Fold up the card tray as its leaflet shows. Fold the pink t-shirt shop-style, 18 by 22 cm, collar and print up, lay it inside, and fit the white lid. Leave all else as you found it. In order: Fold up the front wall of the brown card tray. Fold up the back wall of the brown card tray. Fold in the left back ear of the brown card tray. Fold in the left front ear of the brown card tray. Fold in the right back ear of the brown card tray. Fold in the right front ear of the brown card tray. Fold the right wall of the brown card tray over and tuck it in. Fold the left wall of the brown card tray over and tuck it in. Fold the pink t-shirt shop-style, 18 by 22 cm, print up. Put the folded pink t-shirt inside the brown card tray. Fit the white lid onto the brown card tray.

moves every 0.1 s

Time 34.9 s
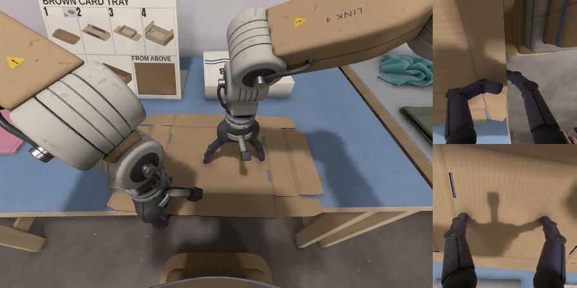C552 R512604319500600501400500494126t500425646i500574646e557509297 L472605283500600500496500400000t500503648i500489608e429511299 E500552

Ri500490504 L501492502t500495497
L501491503t500494497
L501491504t500493496
L501491504t500492496
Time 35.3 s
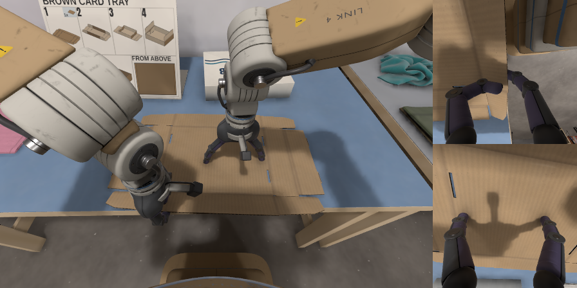C552 R512604319500600501400500494126t500425646i500574646e557509297 L472602284499600500496500400000t500504648i500489608e427510299 E500552

L501491504
Ri500490504 L501492505t500491495
L501492505t500490495
L501492505t500489495
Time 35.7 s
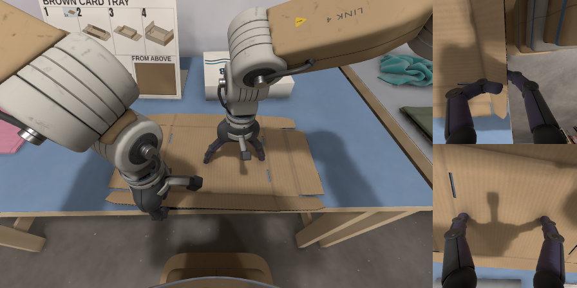C552 R512604319500600501400500494126t500425646i500574647e557509297 L472600286499600500496500400000t500503647i500489608e426508298 E500552

L501492506t500489495
L501492506
L501492506t500489495
L502493506t500489494
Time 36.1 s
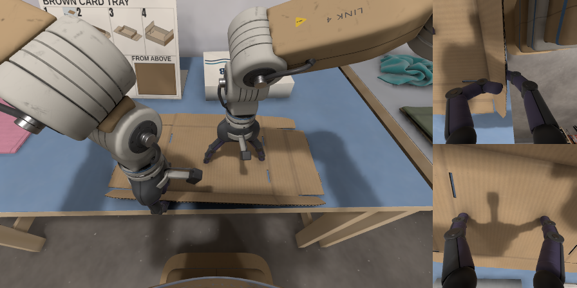C552 R512604319500600501400500494126t500425646i500574647e557509297 L472598288499600500496500400000t500501647i500489608e425507297 E500552

L502493506e498494497
L501493507t500489494
L501494507
Ri500490503 L502494507
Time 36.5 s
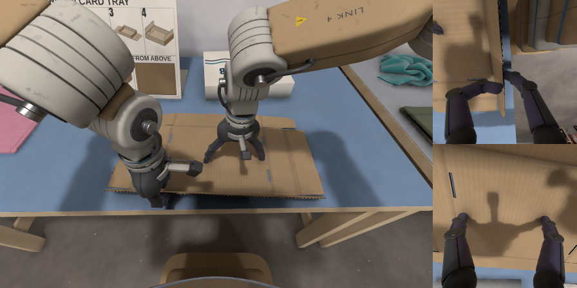C552 R512604319500600501400500494126t500425646i500574647e557509297 L472596290499600500496500400000t500500646i500489608e424505296 E500552

L502494507
L501495507
L501495507
L502495507
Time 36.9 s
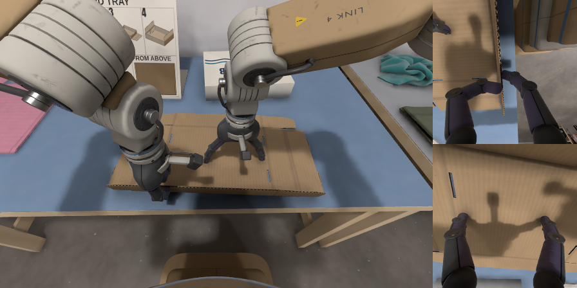C552 R512604319500600501400500494126t500425646i500574647e557509297 L472594293499600500496500400000t500500646i500489608e424504296 E500552

L502496506
L501496505
hold
hold
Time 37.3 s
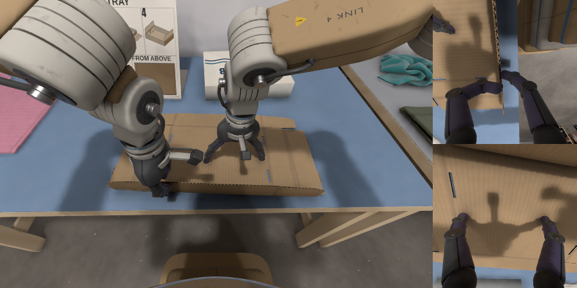C552 R512604319500600501400500494126t500425646i500574646e557509297 L472594294499600500496500400000t500499646i500489608e423504296 E500552

hold
hold
Lt500492495
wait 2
L502498503
L502498504
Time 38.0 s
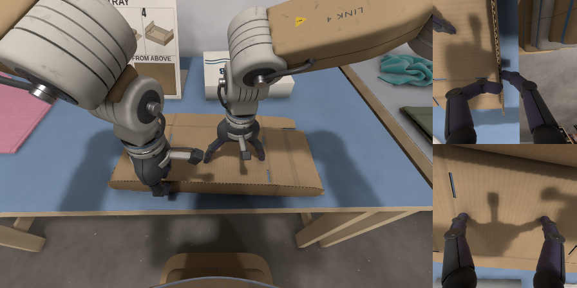C552 R512604319500600501400500494126t500425646i500574647e557509297 L472594295499600500496500400000t500499646i500489608e424504296 E500552

L502497505t500493495
L502496506501500499500e499494497
L502497507e499492496
L501497507t500493496e500494497
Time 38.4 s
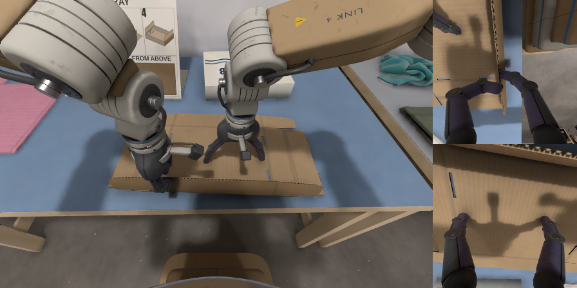C552 R512604319500600501400500494126t500425646i500574647e557509297 L473594297500600500496500400000t500499645i500489608e424502295 E500552

L501498507e501496498
L501498508e500499500
L502499507e500502501
L501500507t500493497e500502501
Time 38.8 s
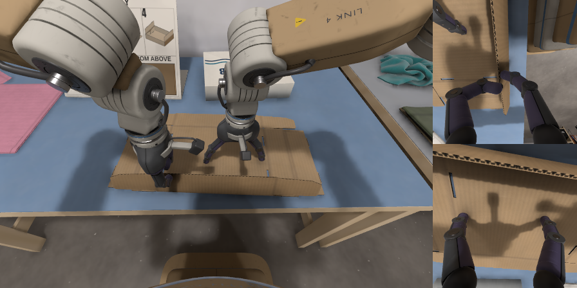C552 R512604319500600501400500494126t500425646i500574646e557509297 L473594299500600500496500400000t500499645i500489608e424502295 E500552

L501500507
L501500507
L501500506t500493497
L501500505
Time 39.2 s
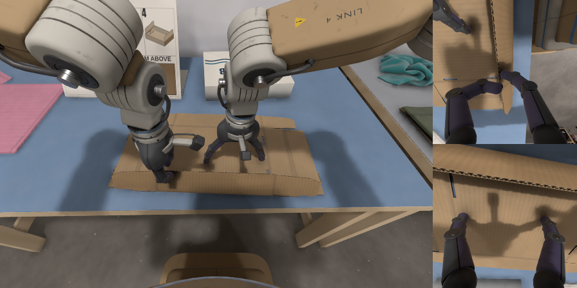C552 R512604319500600501400500494126t500425646i500574646e557509297 L473594302500600500496500400000t500500646i500489608e424502295 E500552

hold
hold
Lt500493496
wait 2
L501499499
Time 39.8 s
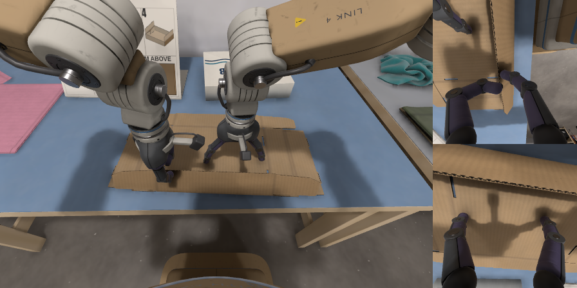C552 R512604319500600501400500494126t500425646i500574646e557509297 L473594302500600500496500400000t500499646i500489608e424502295 E500552

L501498497
Rt500505501i500491504 L501497494500499500500
L501497492t500495497
L500497491t500496498
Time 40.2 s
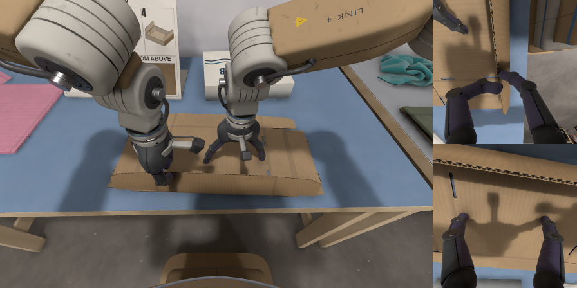C552 R512604319499600501400499494126t500425645i500574647e557509297 L473593299500600500497500400000t500497644i500489608e424502295 E500552

R501507495t500505502 L500497491t500497499
L501498490t500498499
Ri500490503 L501499490t500499499
L500499490t500500499
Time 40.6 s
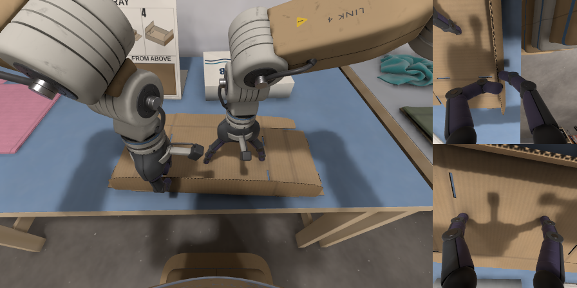C552 R512604319499600501400499494126t500425645i500574647e557509297 L473593295500600500497500400000t500497644i500489608e424501294 E500552

L500500490t500501501
Rt500506503 L501500491
L501500493t500501501
hold
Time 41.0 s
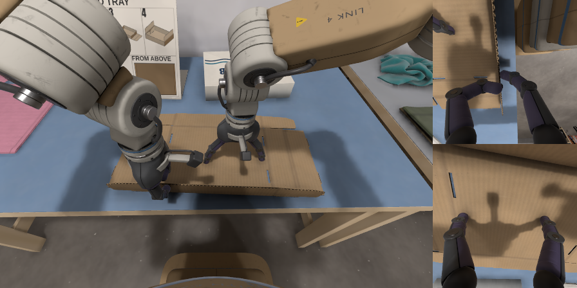C552 R511604319499600501400500494126t500425646i500574647e557509297 L473593292500600500497500400000t500499646i500489608e424501294 E500552

hold
Rt500507502
Lt500500501
hold
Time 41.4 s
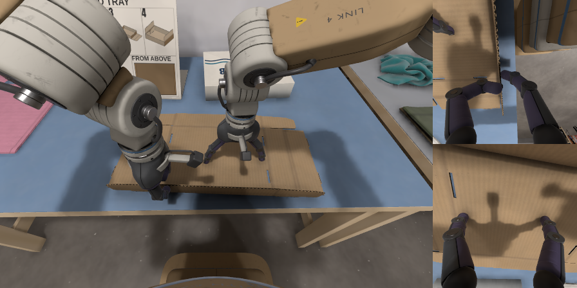C552 R512604319500600501400500494126t500425646i500574647e557509297 L473593292500600500497500400000t500500647i500489608e424501294 E500552

L500499501
L500499503t500499499
Rt500507503 L500499506
L500499509500499500500
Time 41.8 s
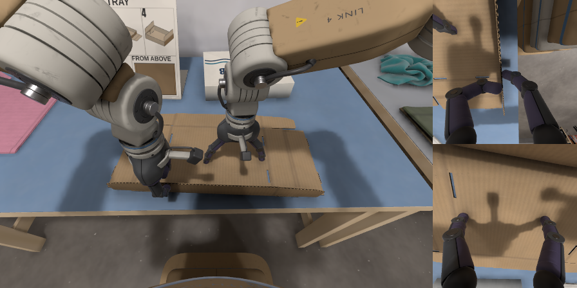C552 R512604319500600501400500494126t500425646i500574647e557509297 L472593294500600500497500400000t500502647i500489608e423501294 E500552

L501499510500494500500t500497498
Rt500508503i500490503 L501499510501489500500
L501500509501488500500t500496498
L500500510501491500500
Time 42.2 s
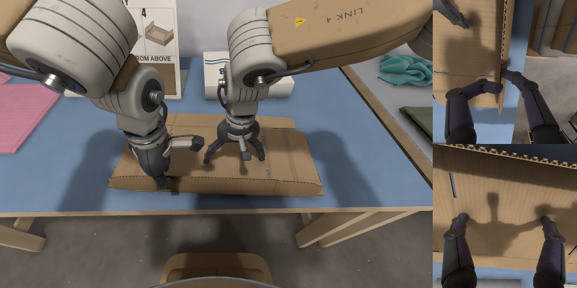C552 R512604319500600501400500494126t500425646i500574646e557509297 L473593299500600500511500401000t500502647i500489608e423502295 E500552

L500501510501495500500t500495498
L500502510t500494497
L500503510
L500504509t500493496
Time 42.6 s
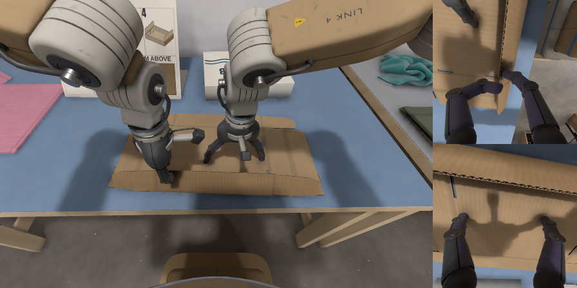C552 R512604319500600501400500494126t500425646i500574646e557509297 L473595303500600500513500401000t500503647i500489608e423503296 E500552

L501504509t500492496
Rt500508503 L501505508t500491496
Ri500489504 L501504507t500490496
L501504506t500490495
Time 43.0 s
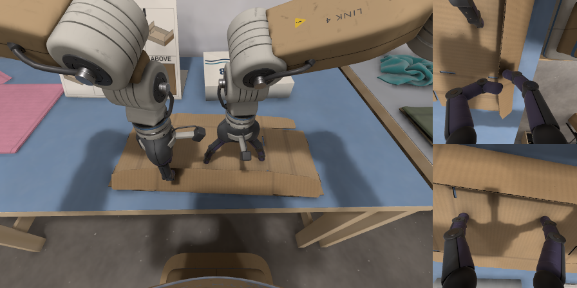C552 R512604319500600501400500494126t500425646i500574646e557509297 L473596305500600500513500401000t500504648i500489608e424505297 E500552

Rt500509503 Lt500489495
Lt500488494
Lt500488495
Lt500487494
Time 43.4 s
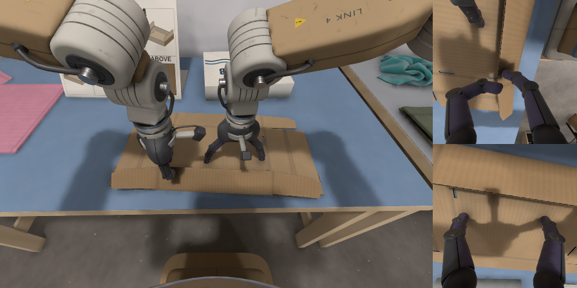C552 R512604319500600501400500494126t500425646i500574646e557510297 L473596306500600500513500401000t500503647i500489608e424505297 E500552

hold
Lt500487494
Lt500487494
Lt500486493
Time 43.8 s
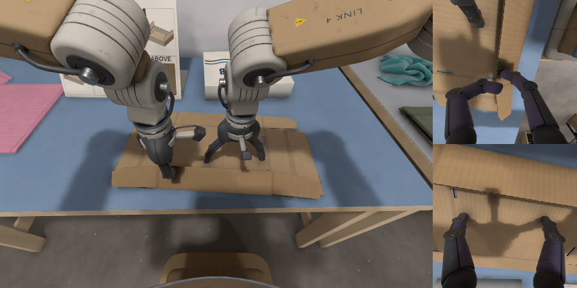C552 R512604319500600501400500494126t500425646i500574646e557510297 L473597306500600500513500401000t500501646i500489608e424505297 E500552

Rt500509504 L500502503
Ri500489504
L500500501501499501500
Ri500490504 L500497498
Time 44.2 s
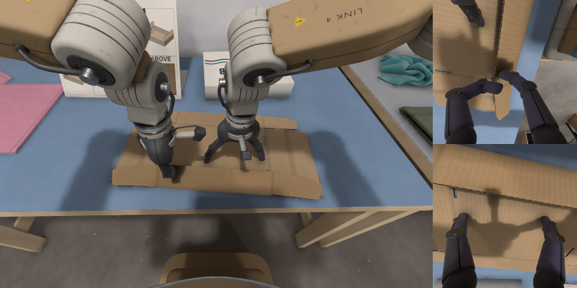C552 R512604319500600501400500495126t500425647i500574647e557509297 L473596306500600500514500401000t500497645i500489608e424505297 E500552

Rt500509503 L499495495
R500507496 L499493491t500493496
Rt500508503 L500493488t500495497
R500506496 L500494487t500499500
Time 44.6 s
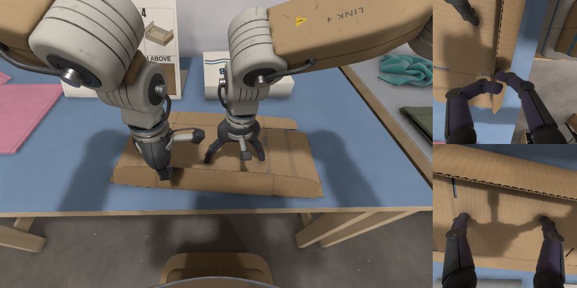C552 R512604319500600501400500494126t500425647i500574647e557509297 L473594302500600501514501401000t500491641i500489608e424503296 E500552

L500495487t500501500
Rt500508502 L500497486t500503501
R500507496t500507502 L500499485t500504502
L500499486t500501501
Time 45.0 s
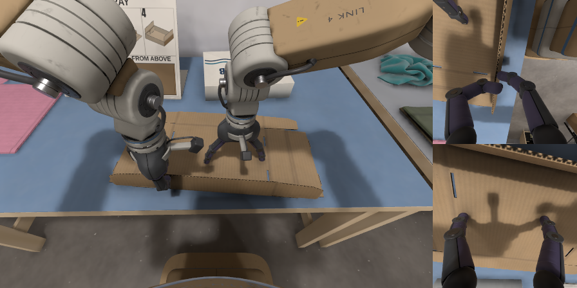C552 R512604319499600501400499494126t500425646i500573647e557509297 L472593296500600501514501401000t500494643i500489608e423502295 E500552

Ri500491503 L500499489t500502502
L500500492t500503502
L500500495t500504502
Lt500504502
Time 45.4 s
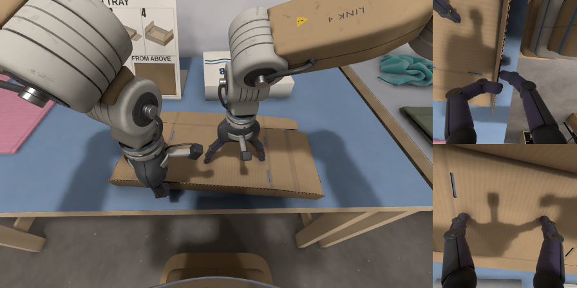C552 R512604319499600501400499494126t500425646i500573647e557509297 L472593293500600501514501401000t500498645i500489608e423502295 E500552

hold
hold
Ri500492503
L500498498
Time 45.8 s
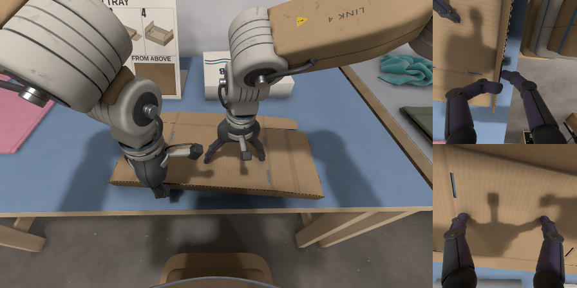C552 R512604319499600501400499494126t500425646i500573647e557509297 L472593293500600500514501401000t500500647i500489608e423502295 E500552

Ri500492502 L500493496500496500500
L499488495500492500500
Ri500493502 L497485497500487499500e493490493
L496485500500484499500
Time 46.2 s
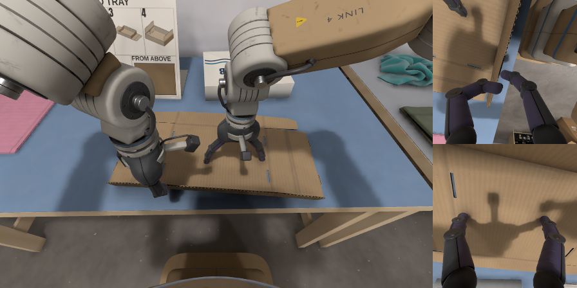C552 R512604319500600501400500494126t500425646i500573646e557509297 L471589292500600501529500404000t500500647i500489608e422499293 E500552

L495488507500482500500
L495492512500482500500
L495493515501482500500
L494494515501482500500
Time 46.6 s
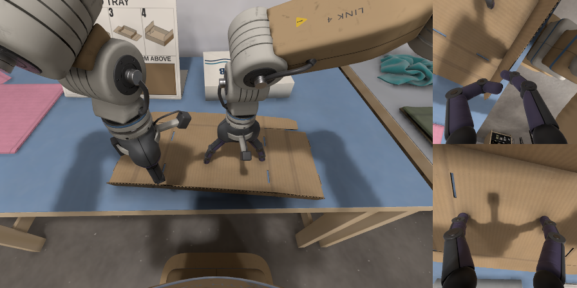C552 R512604319500600501400500494126t500425646i500573646e557509297 L469585298500600501553501415000t500500647i500489608e418498292 E500552

Ri500493503 L494494515501482500500e496496496
L494494515501482500500e498492494
L495494515501482500500e498494496
L495494516502482500500
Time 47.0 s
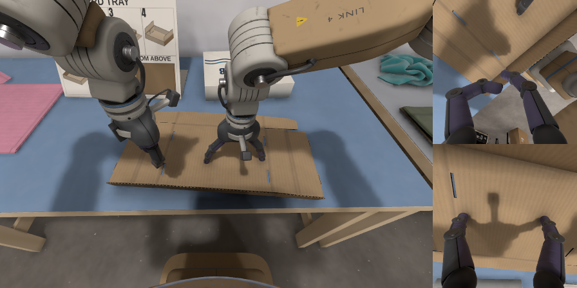C552 R512604319499600501400500494126t500425646i500574647e557509297 L466583305500600502574501433000t500500647i500489608e417495290 E500552

L495494516502482500500
Ri500494503 L495494515501482499500
L497496514501482499500
L499498513501482500500
